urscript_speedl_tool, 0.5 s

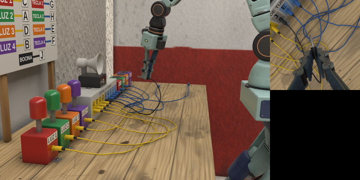R 53 232 1355, -18 97 17, 70 0 71, 12. Base. Camera 1205, 0 22 98, 100 -1 0

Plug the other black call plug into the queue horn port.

speedl(in_tool([0.095, -0.066, 0.034, 0.18, -0.01, -0.68]), a=5)
rq_move(255)
set_base([0.000, 0.000, 0.000])
